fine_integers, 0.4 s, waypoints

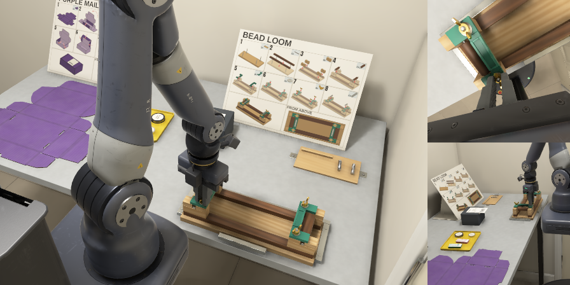R 264 -86 91, -1 0 -100, -24 -97 0, 12. Base. Camera -317 -341 789, 72 28 -64, 38 -92 2
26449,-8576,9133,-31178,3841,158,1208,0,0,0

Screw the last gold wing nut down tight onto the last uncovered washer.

26446,-8550,9122,-31101,4481,167,23,2,3,1
